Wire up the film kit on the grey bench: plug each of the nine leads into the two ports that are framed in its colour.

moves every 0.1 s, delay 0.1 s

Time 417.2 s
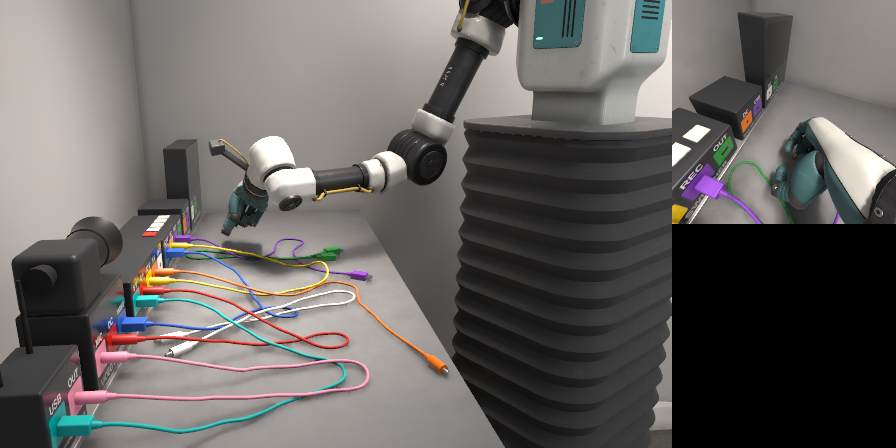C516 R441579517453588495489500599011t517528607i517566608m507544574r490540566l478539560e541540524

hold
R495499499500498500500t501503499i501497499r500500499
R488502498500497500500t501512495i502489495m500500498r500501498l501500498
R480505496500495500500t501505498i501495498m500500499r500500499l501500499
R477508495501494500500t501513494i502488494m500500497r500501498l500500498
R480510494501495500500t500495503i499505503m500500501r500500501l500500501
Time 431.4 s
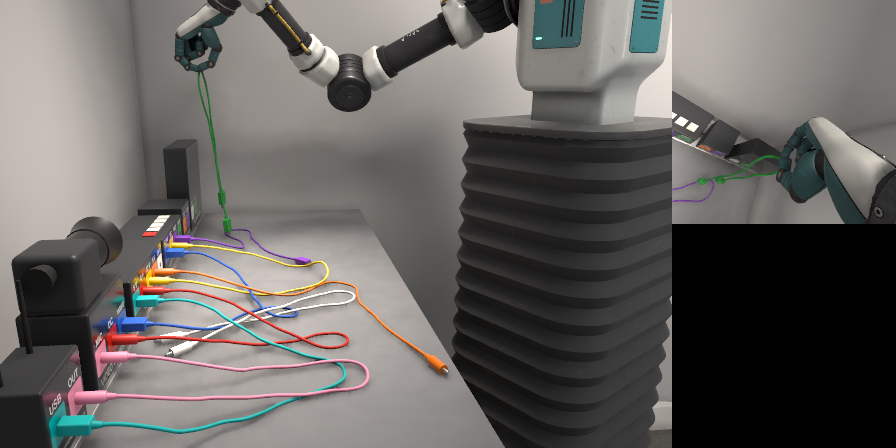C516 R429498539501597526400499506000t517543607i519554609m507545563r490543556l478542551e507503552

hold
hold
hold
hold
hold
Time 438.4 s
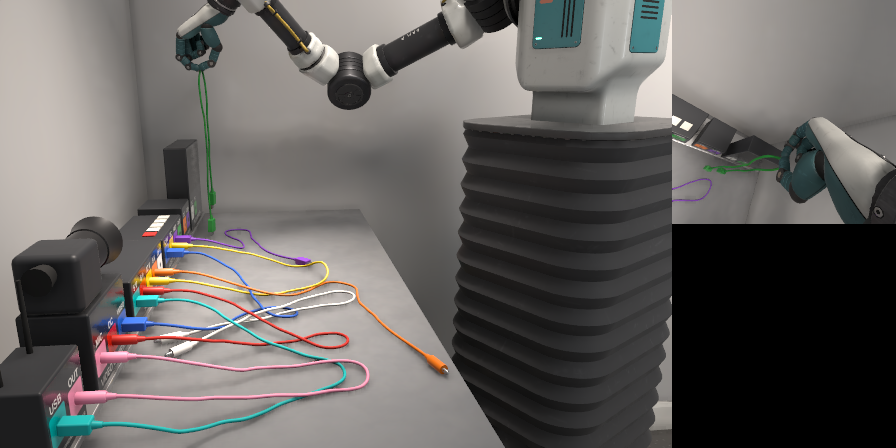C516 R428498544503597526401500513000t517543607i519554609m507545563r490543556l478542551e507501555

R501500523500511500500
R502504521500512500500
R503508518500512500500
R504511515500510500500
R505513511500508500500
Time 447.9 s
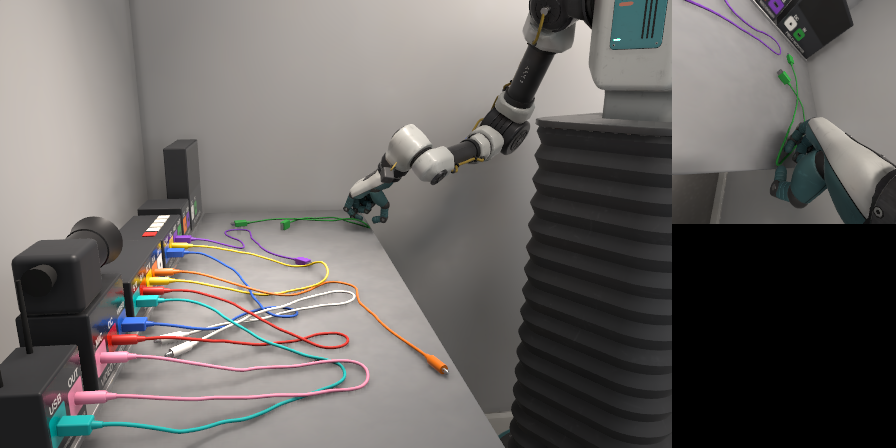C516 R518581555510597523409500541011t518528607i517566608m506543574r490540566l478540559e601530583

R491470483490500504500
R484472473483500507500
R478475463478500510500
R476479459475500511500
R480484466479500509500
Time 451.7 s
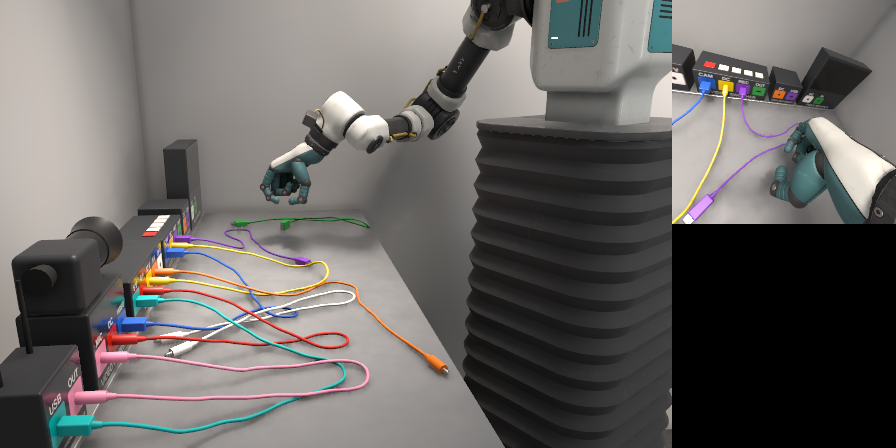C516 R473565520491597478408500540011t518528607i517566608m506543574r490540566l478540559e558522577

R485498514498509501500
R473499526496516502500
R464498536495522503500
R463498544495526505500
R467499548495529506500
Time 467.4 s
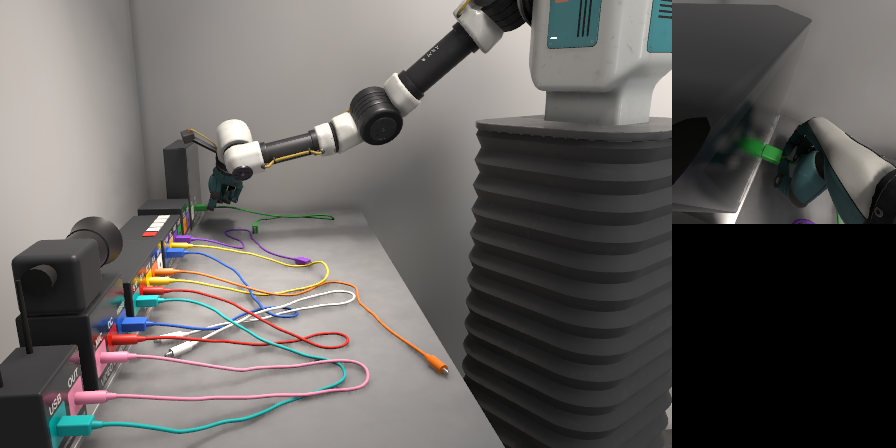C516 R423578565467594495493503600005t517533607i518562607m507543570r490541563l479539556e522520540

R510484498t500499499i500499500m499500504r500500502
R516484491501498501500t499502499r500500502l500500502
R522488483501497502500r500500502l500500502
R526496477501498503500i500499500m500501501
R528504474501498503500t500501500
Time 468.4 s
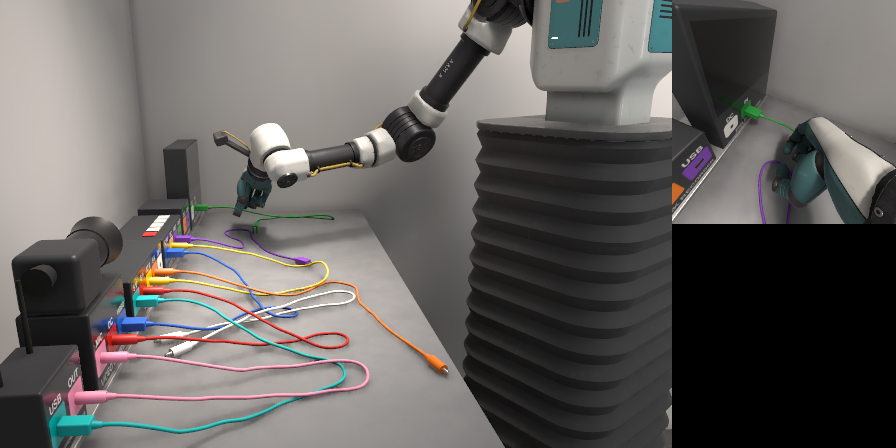C516 R443581550463593496489500599006t517532606i518562608m506544574r490540566l479539559e542533549

R515511498
R516507500
R515501500501499500500
R514495501501497499500
R512490502501494497500
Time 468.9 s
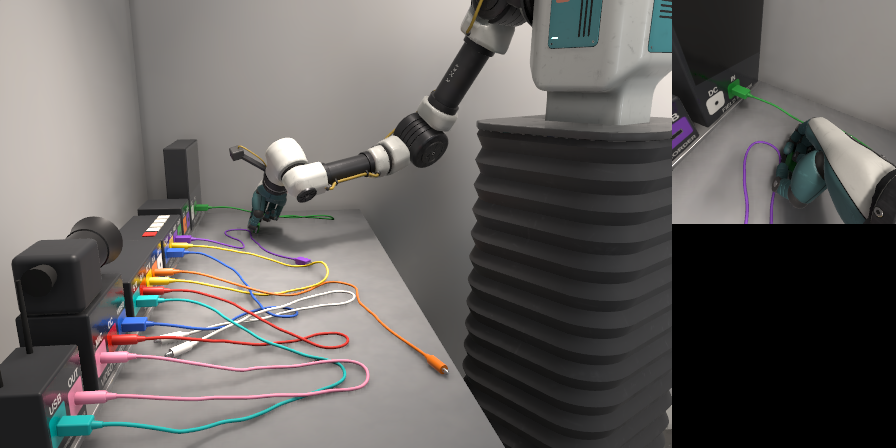C516 R451585549463593496488500599006t518532606i518562608m506544574r490540566l479539559e549534553

R507484503501487492500
R503481503503481487500
R501482504506476482500
R500486504509474479500
R498488504512472478500
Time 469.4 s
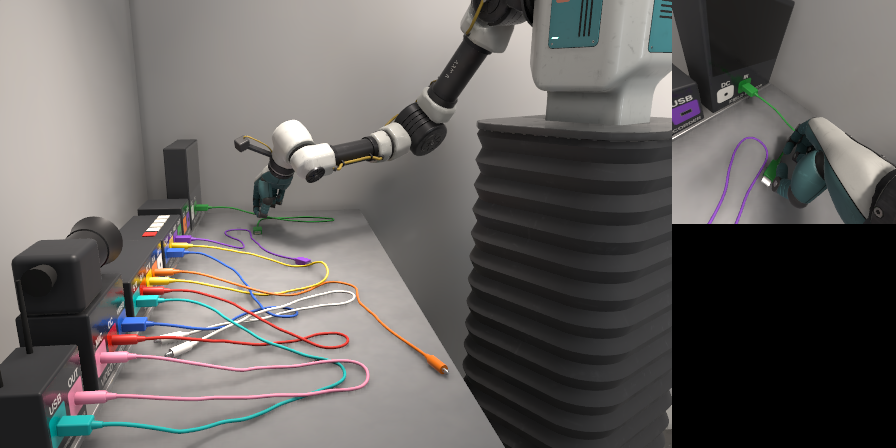C516 R454578551487599494458499591006t518532606i518562608m506544574r490540566l479539559e546527564

R498489503514471479500
R500492503516470482500
R501494502517467486500
R503497500516464490500
R504500499514461493500
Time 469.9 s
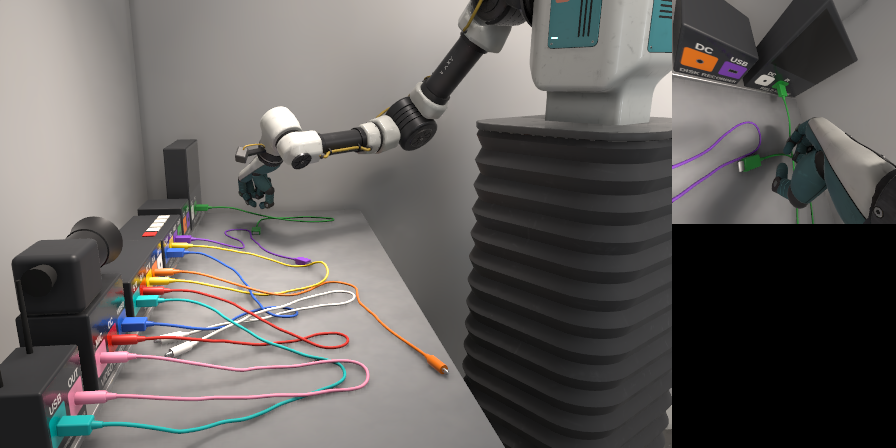C516 R455574554515596524415500553006t518532606i518562608m506544574r490540566l479539559e544526563

R505501500513461495500
R505501499512464498500
R504501498509472499500
R503500498506481500500
R501499498503491500500
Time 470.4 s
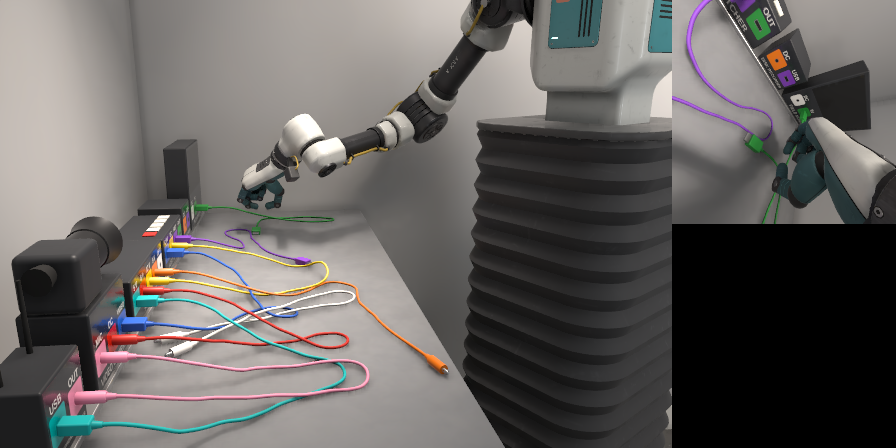C516 R456575555497587549400500494006t518532606i518562608m506544574r490540566l479539559e551522574

R501499499
hold
hold
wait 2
R499499500
hold
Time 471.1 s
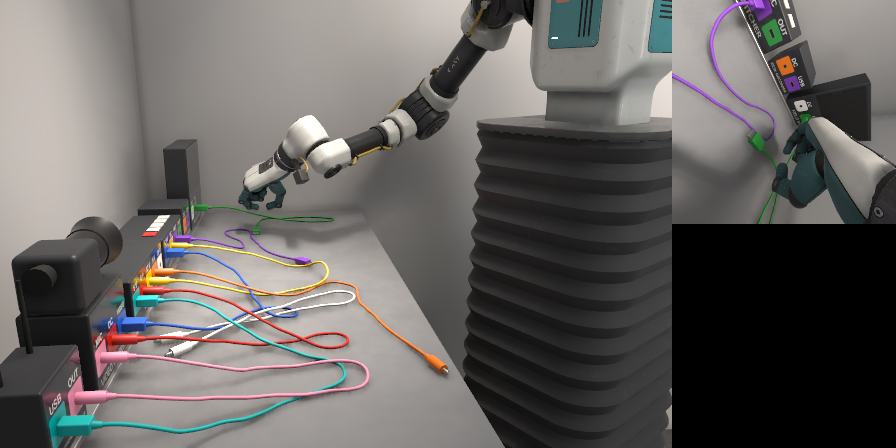C516 R456575555495587550401501489006t518532606i518562608m506544574r490540566l479539559e552521574

hold
hold
R498504501496500500500
R494510504492501500500
R491516508488502499500
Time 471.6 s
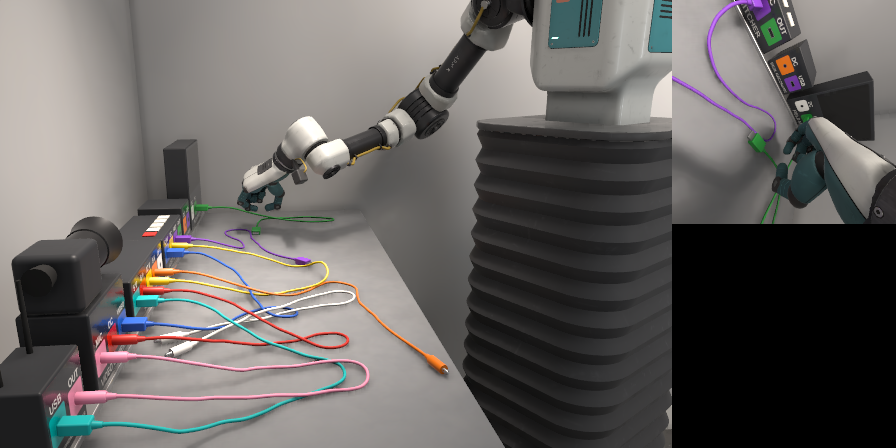C516 R455578556495589545401500490006t518532606i518562608m506544574r490540566l479539559e551520575

R491521509486502499500
R494520507490502500500
R497516502495501500500
R499510499
R501505499t500504500i501495500
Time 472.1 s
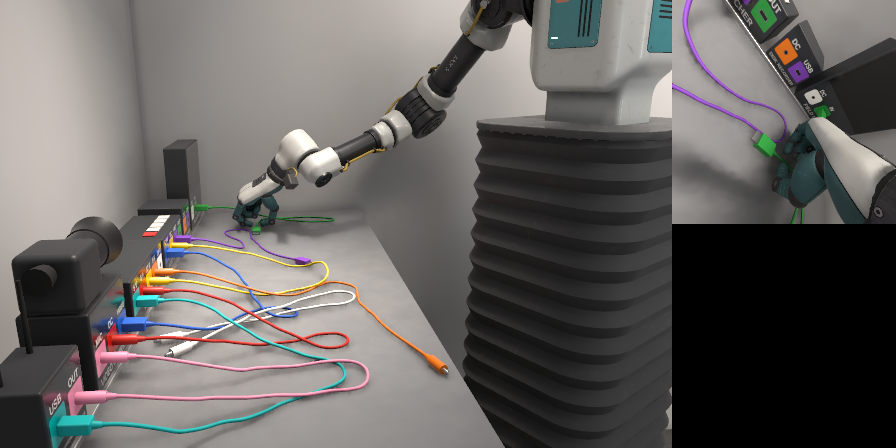C516 R452588558498595531400500492006t518532606i518562608m506544574r490540566l479539559e550521574

R501502500
Ri500495500
Rt500502500i500496501
Ri500496501
Rt500502500i501496501
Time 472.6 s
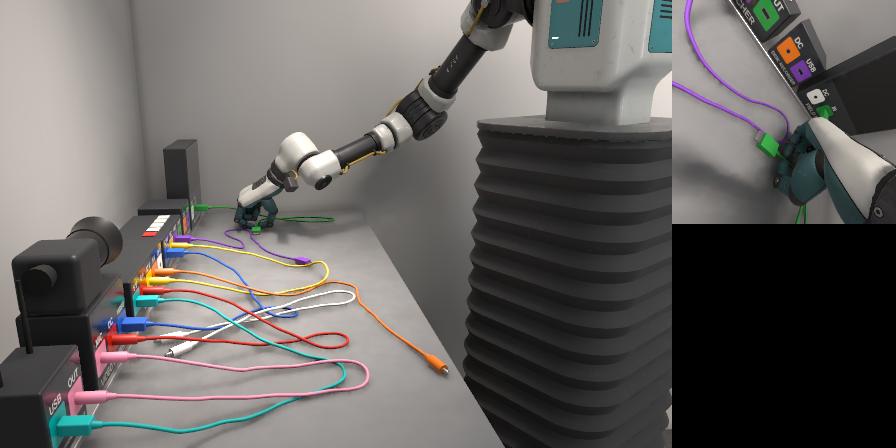C516 R451588558497595531400500492000t518537607i519556608m506544574r490540566l479539559e550522573

Rt500497500i501495500
Ri501495500
hold
Ri500496499
Rt500506497i500495497m500500499
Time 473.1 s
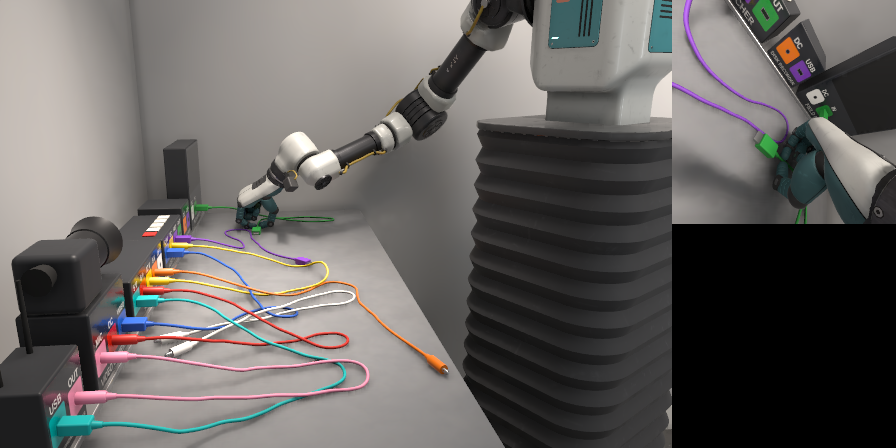C516 R451588558497595531400499492000t518534606i520551608m506544574r490540566l479539559e550522573

Rt502520489i503484488m500500497r500500498l500500498
Rt504530479i506476478r500500497
R501499499500500500500t505531475i507475474m500500497l501500497
Ri507475475m500500497r500500497
R501497499t505528477m500500497r500500497l501501498
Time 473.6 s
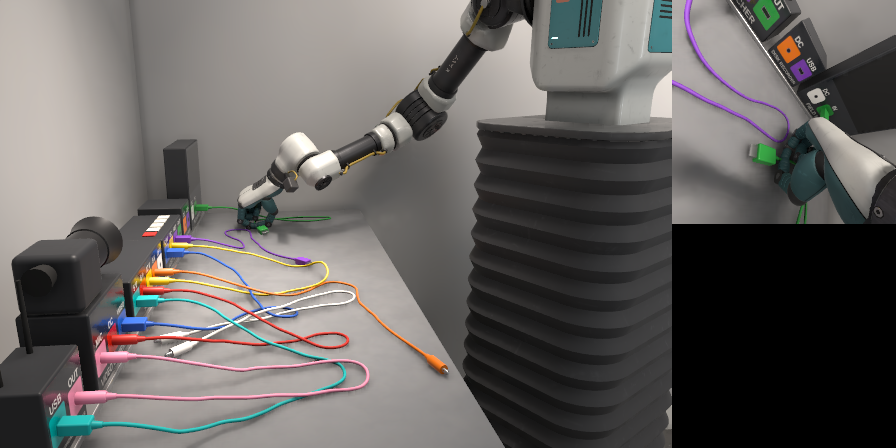C516 R452589558497595531400500492000t519541604i520549606m506544570r490540563l479539556e550522573

R501495499i507474475m500500497l500501498
R500491499t504527478i507474476m500500497r500500497l500500498
R500487499t504524481i506476479m500500497l500500498
R501484500t503521485i505479483m500500497r500501497l500501498
R501483499t502518489i504482487m500500497l500501498
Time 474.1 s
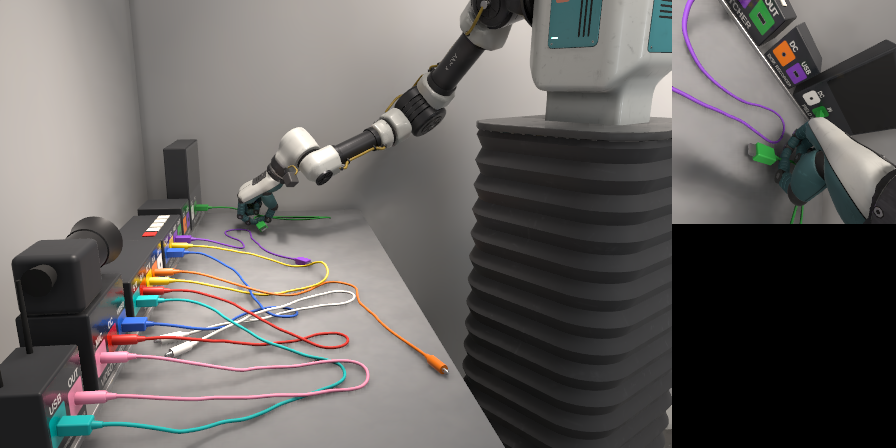C516 R452584558497595531400500492000t519541605i520549606m506544566r491540559l479540553e549518577

R501485499t501514492i503485490m500500497r499501497l500501498
R501489499l500501498
R500493499m500501498r499501498
Rt502516490
Rm500501500r500502500
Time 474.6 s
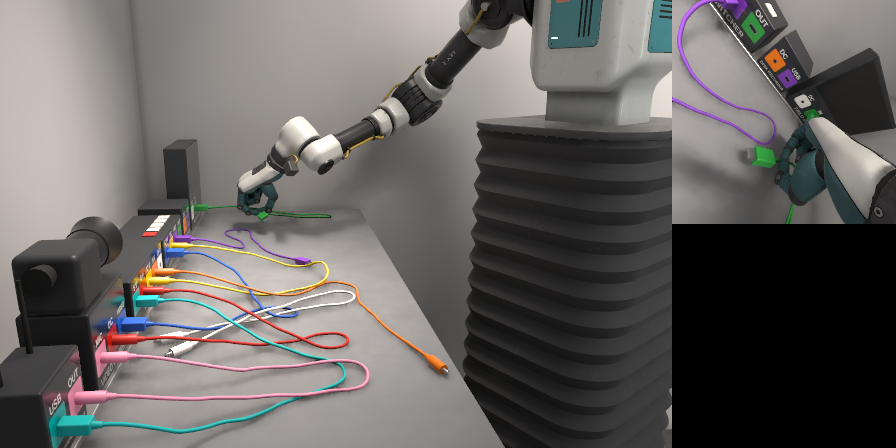C516 R452580558497595531400500492000t518539606i520548607m506545562r490542556l478542551e548514580

Ri503485489
R501498499500501500500
R505498498499505501500
R510498495497510502500
R519497492496519504500
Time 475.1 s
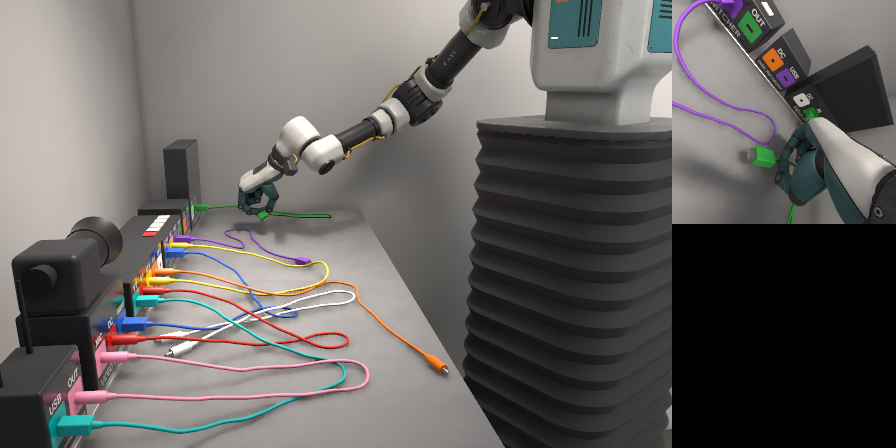C516 R454580557498596529400498500000t518539606i520548607m506545562r490543556l478542551e549514580

R526497489494527506500
R532497486494533509500t503518489i504484487
R534498486495535510500t503521486i504481484
R531500486496533510500t504523483i505479481
R529503486497531509500t504526480i506477478
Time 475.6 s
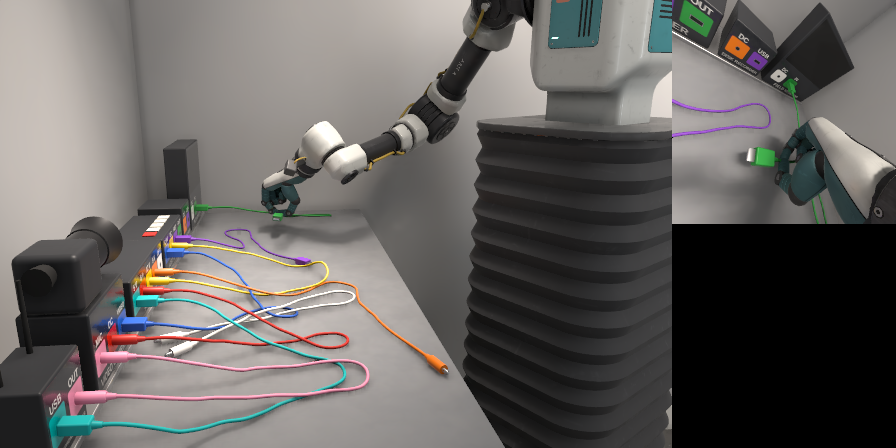C516 R469579551496598520417486555000t518540606i520548607m506545562r490543556l478542551e560527571

R527505487499528508500t505528476i507475474
R525506488500526508500t506530473i508474471
R524506489501525508500t505529475i507474473
R522505490501522507500t504526479i506476477m500501499r500501499l500500499
R517504492501517505500t504522483i505478481m500501498r500501498l500501498
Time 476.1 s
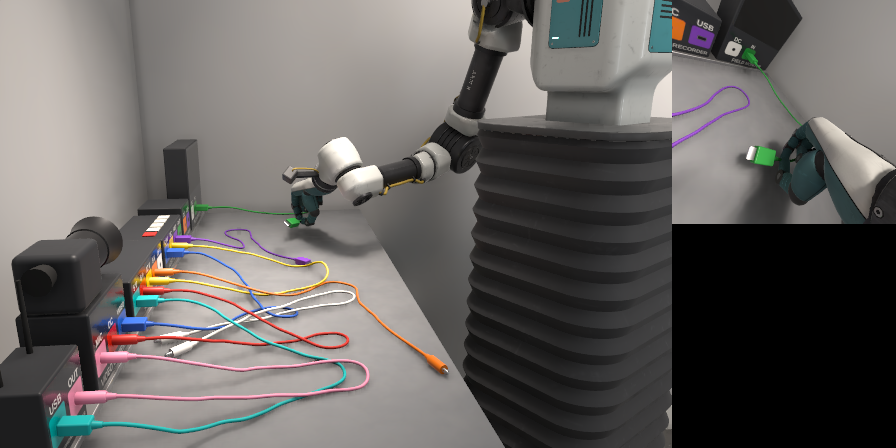C516 R483583545491597522455476586000t517541606i520549607m506545562r490543556l478542550e569540552

R510502494501511503500t503518487i504481485
R505501497501505501500t502515490i503484488
Rm500499501l500500501
R500499499500500500500r500500501
R500498499l500499502
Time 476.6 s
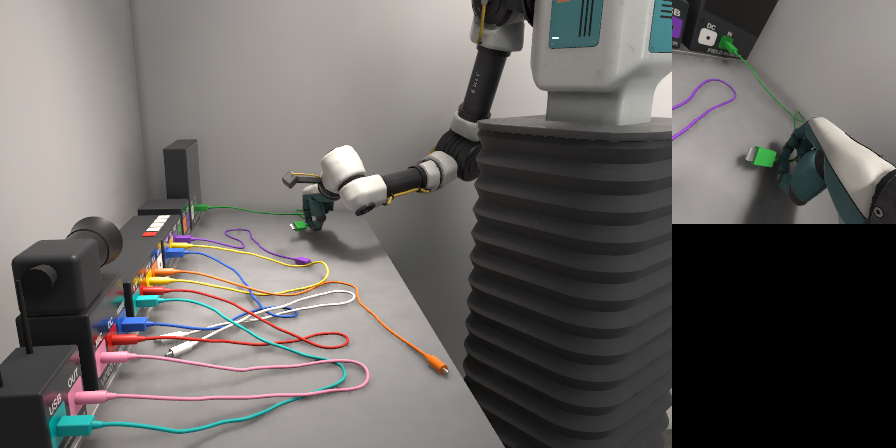C516 R485584544491597524465474590000t517540606i520549607m506545561r490544554l478543549e570542547

Rm500500501
hold
R500500500497500498500l501500500
R500502500493501496500
R500503500488501493500
R500505499484500491500r500499500
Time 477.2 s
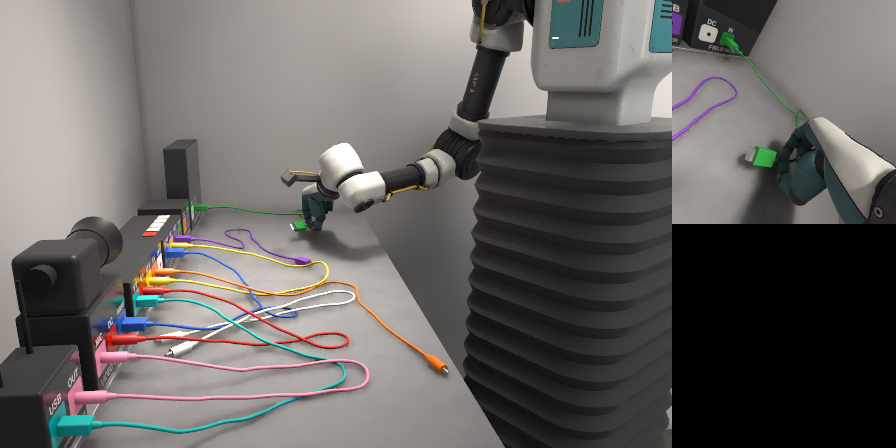C516 R486585543495598517465482592000t517540606i520549607m506545562r490544555l478542550e567540552

R500506499485500491500t503519487i504482485
R500505499489500493500t504522484i505480482
R500503499494500496500t505525481i506477479
R500502499t505527478i506475476
Rt504524482i506478480m500500499r499501499
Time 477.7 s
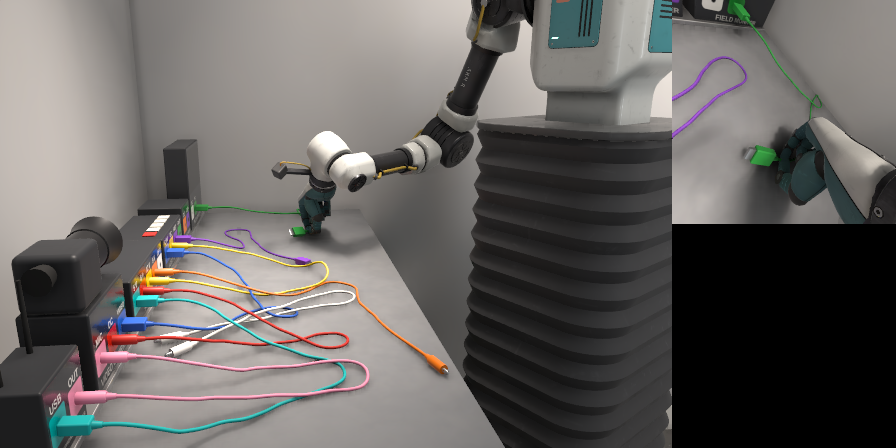C516 R486588543507600497464505593000t518540606i520549607m506545562r490543556l478542550e563536560

Rt504520486i505481484l500501499
Rt503516490i504483488
Rt502515490i503484488
Rl500499501
Rm500500501r500500501
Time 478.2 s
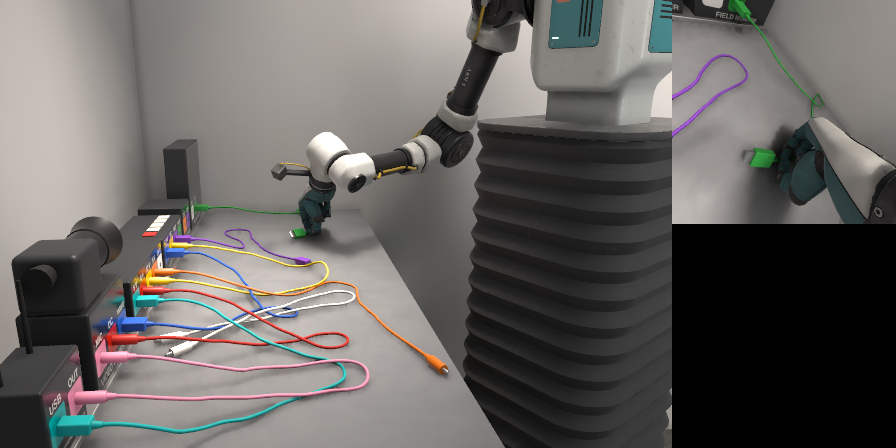C516 R486589543507600497464505593000t517540606i520549607m506545561r489544555l478543550e563536559

hold
Ri503485488
R501499499t502510494i502491493m500499503r500498502l501500501
Rt501500498i500504498m500498507r500499503l501498505
Rt500492502i498513501m500499509r500497508l502497506
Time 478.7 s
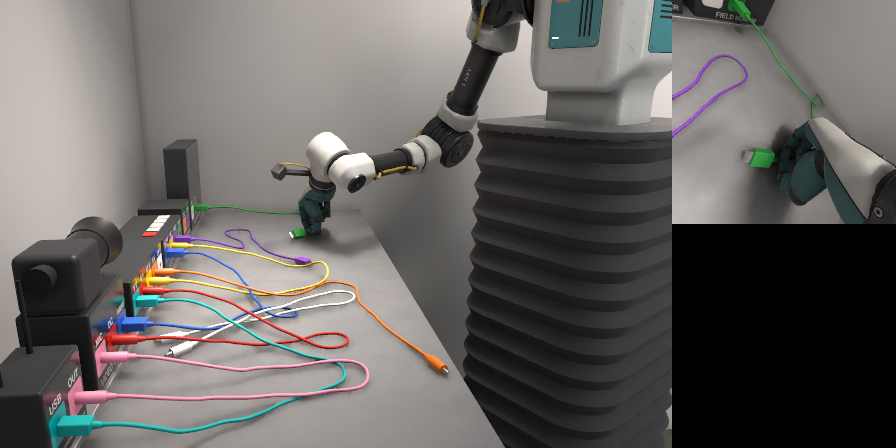C516 R486589543507600497464505593000t517540606i520549607m506544564r490543557l478542551e563536559

Rt501490502i498515501m500500506r500498507l501498507
Rt501489502i497514502
Rt500495500i499506501m500500502r500499503l500500502
Rt500499499i500501500m500500502r500500502l500500501
Rt500501500i500498500m500500503
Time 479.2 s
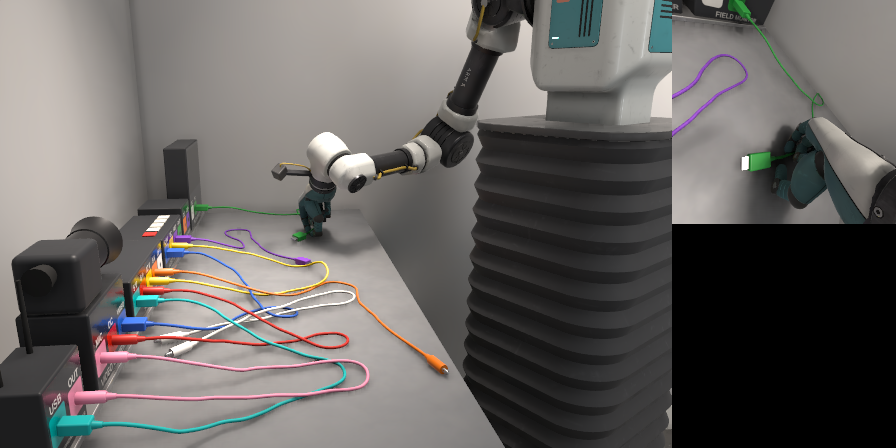C516 R486589543507600497464505593010t517529607i517565608m506544572r490540565l478539559e563536559

R500497499
R500494499t500498500i500501500
R500488499
R500483499
R500476498500499500500
